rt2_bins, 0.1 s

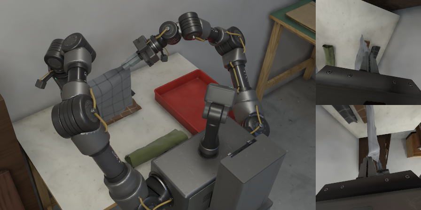R 505 14 299, 25 81 -53, -97 18 -19, 2. L 511 270 290, 23 -7 -97, 97 0 23, 2. Base. Camera -474 658 1212, 56 -46 -69, -61 -79 3

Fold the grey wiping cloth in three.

0 128 128 127 130 131 127 255 129 129 128 128 128 128 254 128 128 128
